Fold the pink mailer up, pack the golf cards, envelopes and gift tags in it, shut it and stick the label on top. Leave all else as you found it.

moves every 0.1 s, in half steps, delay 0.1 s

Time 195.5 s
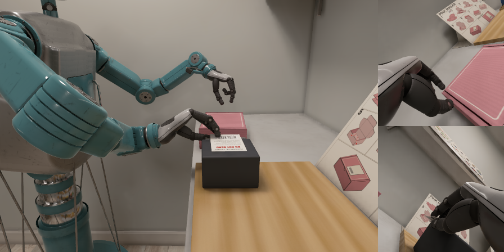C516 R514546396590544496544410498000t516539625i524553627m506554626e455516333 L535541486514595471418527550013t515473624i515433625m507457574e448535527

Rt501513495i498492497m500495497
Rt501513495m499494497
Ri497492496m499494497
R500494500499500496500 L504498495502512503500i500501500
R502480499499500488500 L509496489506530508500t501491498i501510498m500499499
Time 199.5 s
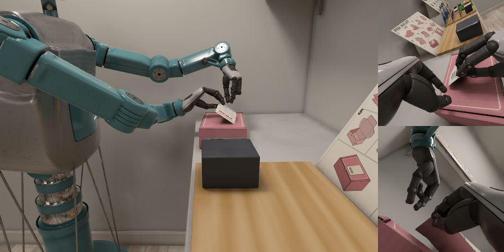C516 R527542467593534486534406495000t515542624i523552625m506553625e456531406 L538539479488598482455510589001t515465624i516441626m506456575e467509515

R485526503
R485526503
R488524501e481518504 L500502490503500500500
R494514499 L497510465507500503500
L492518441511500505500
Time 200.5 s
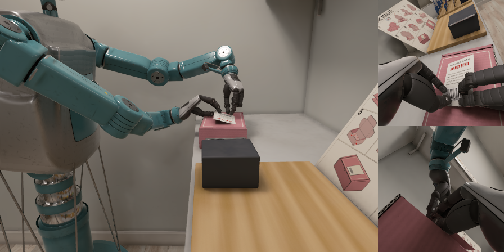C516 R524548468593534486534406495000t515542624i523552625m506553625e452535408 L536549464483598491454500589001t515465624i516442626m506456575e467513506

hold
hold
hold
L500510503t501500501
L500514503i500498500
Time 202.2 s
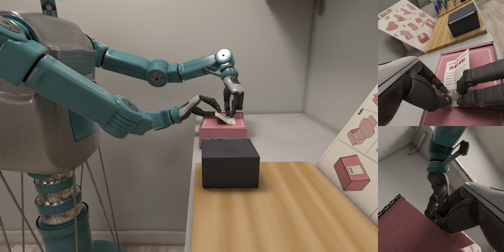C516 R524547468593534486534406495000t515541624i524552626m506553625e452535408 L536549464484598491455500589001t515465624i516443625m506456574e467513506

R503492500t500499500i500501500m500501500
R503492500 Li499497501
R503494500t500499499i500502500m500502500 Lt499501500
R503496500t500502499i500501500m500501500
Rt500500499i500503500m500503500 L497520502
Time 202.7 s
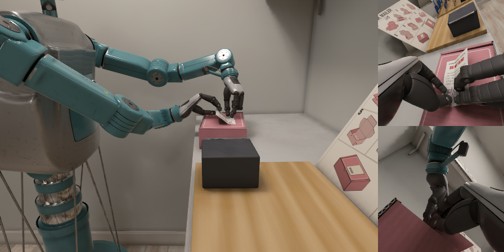C516 R524546468593534486534406495002t515537625i524553625m506554625e453534407 L536549464484598491455500589001t516465624i516442625m506456574e467513506

R501498502t501499499i500505500m500504500
R497496502501500504500t501492499i500510500m500509500
R489496505501500512500t501497500i500504500m500503501 Lt498500500
R483496507503500518500t501494500i500505500m500505501 Li499496501
R477496509504498522500i500503500
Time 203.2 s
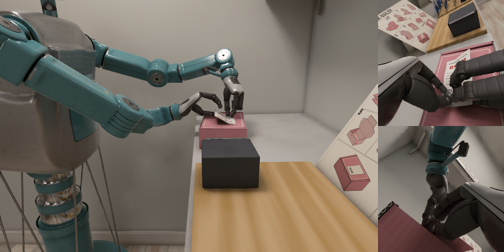C516 R524545468591539486539408494018t515528625i524561625m506561625e453535406 L536549464484598491454501589001t516465624i516443625m506456574e467513506

R474492512505498524500
R475492513504500526500t500502499 Lt497499501
R478494511504500529500t500503499e508490501 Li499496501
R484494509505500534500e517480500 Li499496501
R492488503506500543500t500502500e527468500 Lt497502500
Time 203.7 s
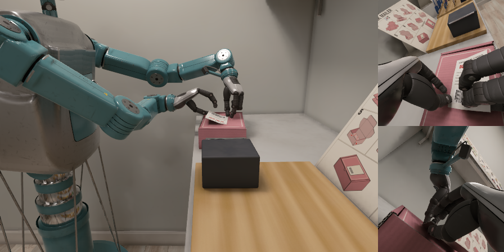C516 R517544470579560488559420491022t516528624i524564625m506564626e455533405 L535549464484598491454500589000t516463625i516441626m506456574e467513506

R498482504507500547500e531460502 Li499497501
R500484503505500534500e522470504 Lt496503500
hold
L500520503
hold
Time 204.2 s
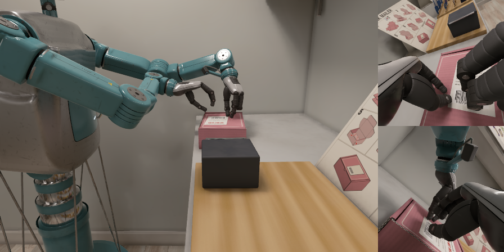C516 R516542471561579491578438488020t516529624i524564625m506564626e459528406 L536549464484598491454501589000t516464624i516442626m506456574e467513506

Lt496503501
Lt496503500
hold
R503504500
hold
R503502500 Lt497503501
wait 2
R508490497502490523500t500501500i500499500m500498500e525474480 L497504507i499495501
R509480496504480544500t500506499i500497499m500496499e546450464 L497488510501500504500i499495500
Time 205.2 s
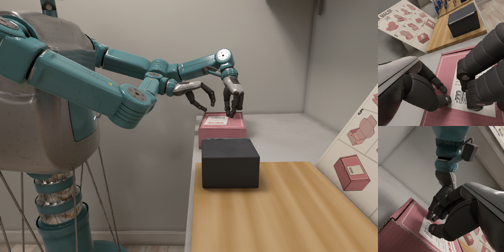C516 R516542471559580491579440489020t516529624i524564625m506564626e461526404 L536549464484598491454501589000t514464624i516442626m506456574e467513506

R506482495505482534500t500501500i500499500m500499500e535460470 L500472510
Rt499500500 L502462516501498502500t502501500
L504464539500490497500t503500500i500501500
Rm500501500 L510470562501480494500t503501499i500499500
L512474578500472493500
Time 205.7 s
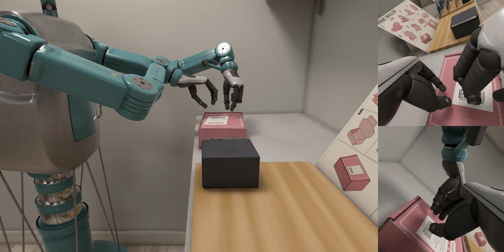C516 R516540471544590499590456496017t515531624i524563625m506562625e465521400 L536541471484598491450500587005t514467625i515439626m506456575e467512512

R502502499500500503500 L513472579499470491500i500498500
R513506488500496520500e516478484 L512470565500472493500t500503500i500496500
R527508476500490537500e531458468 L515468548501474494500t500503500
R538512468499486550500i500499500e535442463 L516466536501476494500t500505500i499495500
R539518472499486553500e529440469 L515464528501478494500t500503500i499497500
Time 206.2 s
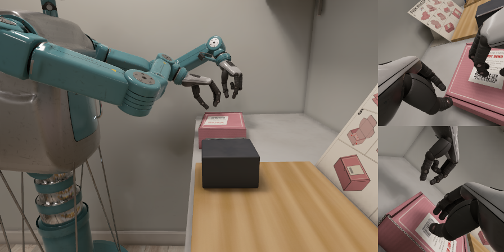C516 R519542467527596500596473500017t515531624i524563625m506563625e470513395 L540534487493599488430504571010t515470624i516435626m506456575e463513522

R530520483501488539500e518456484 L517460520501478494500t500505500i500496500
R518524494502492523500m500499500e508478494 L517462513500480497500i500497500
R511528505499494513500e504486505 L511476505
R508526511499496506500e501486512 L504494502500496500500
R504516509500498503500e500492507 L501500502
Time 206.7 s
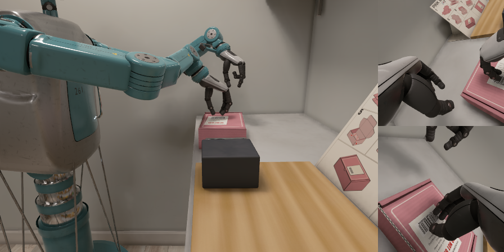C516 R525549465500600500600500509016t515531624i524562625m506562625e473506395 L544525491498599488420506559017t515476624i515430626m506456575e464510523

L500500500
hold
R500500500
hold
hold
hold
R498500501
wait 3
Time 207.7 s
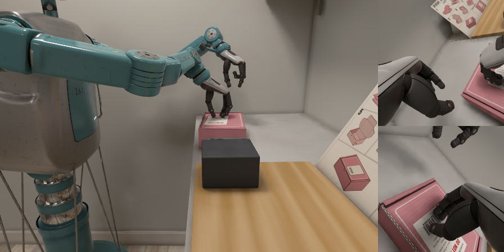C516 R525549466500600500600500509016t515531624i524562625m506562625e473505395 L544525491498599488420506559018t515476624i515430626m506456574e464510523

hold
R500504500
R500506500
R499508498
Rm500501500
hold
R499508496i500501500
R497508490
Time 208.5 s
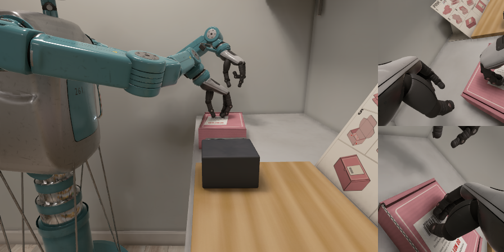C516 R525549466501600500600499509016t515531624i524562625m506562625e473506395 L544525491498599488420506559018t515476624i515430626m506456574e464510523

R498508480
R497508468
R495508462
R495508459
R496508456
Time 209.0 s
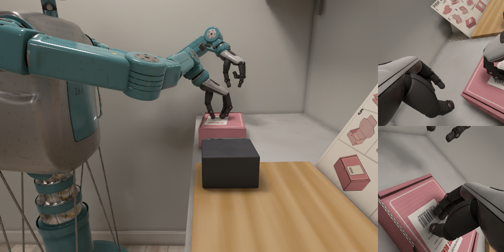C516 R524549460501600501600499510017t515531624i524562625m506562625e474508387 L544525491498599488420506559018t515476624i515430626m506456574e464510523

R494508455
R493508456m500501501
R494508460
R496508471
R498508484
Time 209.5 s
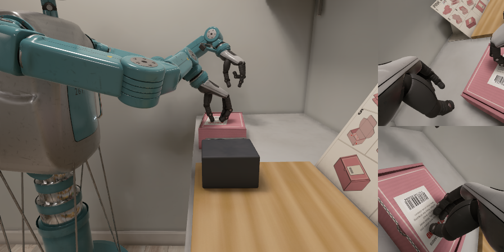C516 R522549450501600501600499510017t515531624i524562625m506563626e474509377 L544525491498599488420506559018t515476624i515430626m506456574e464510523

Ri500500501
hold
hold
R500490497i499501500m500501500
R499478496t500498500i499503500m500502500
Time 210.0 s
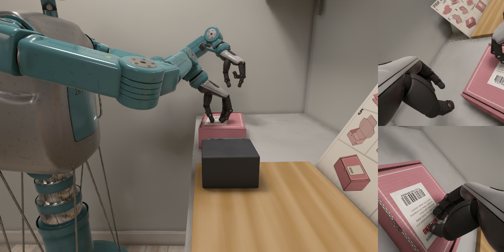C516 R522549449500600500600500509017t515531624i524562626m506563626e474509377 L544525491498599488420506559018t515476624i515430626m506456574e464510523

R498468497i500502500
R495468496t500497501i501502500m500502500
R490468493499502498500i501502500m500502500
R482470486500504497500t500498500m500502500
R472472471501508494500t500497500i500504500m500504500
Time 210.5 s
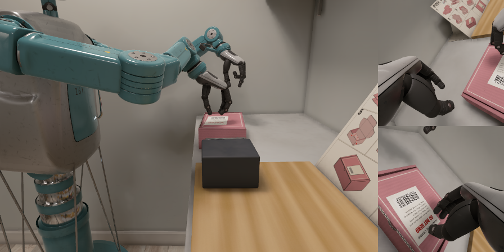C516 R520540447501600500600499508024t515527625i524566626m506566626e475506375 L544525491498599488420506559018t515476624i515430626m506456574e464510523

R458474456500514493500t500499500i500501500m500501500
R446476443499518488500t500495500i500505500m500505500
R439476433498520487500t501499500i500501500m500501500e493498449
R432478423498522487500t501494500i500506500m500506500e495478442
R434478419498522487500t500493500i500506500m500506500e497452441
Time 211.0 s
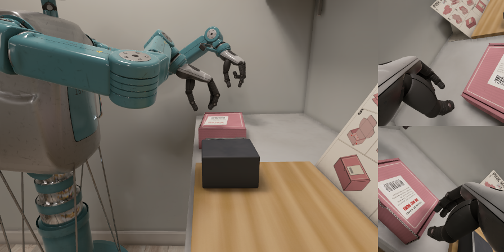C516 R506534431512599499599488492033t515523625i524571626m507571626e473504362 L544525491498599488420506559018t515476624i515430626m506456574e464510523

R459486446499516491500e499460461
R485496479
hold
hold
hold
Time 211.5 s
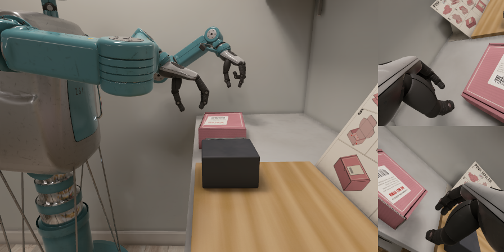C516 R501532424516599498598484485044t515517625i524576626m507576626e473500357 L544525491498599488420506559018t515476624i515430626m506456574e464510523

hold
hold
hold
hold
hold
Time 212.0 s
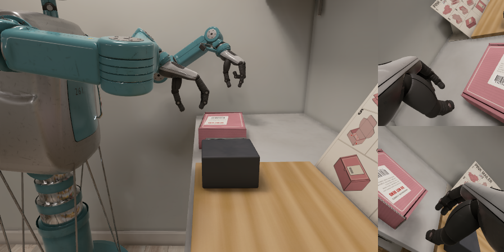C516 R501532424516599498598484485044t515517625i524576626m507576626e473500357 L544525491498599488420506559018t515476624i515430626m506456574e464510523

hold
hold
hold
hold
hold
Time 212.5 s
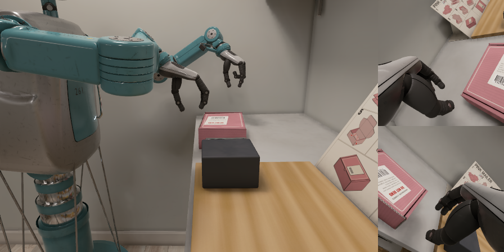C516 R501532424516599498598484485044t515517625i524576626m507576626e473500357 L544525491498599488420506559018t515476624i515430626m506456574e464510523

done
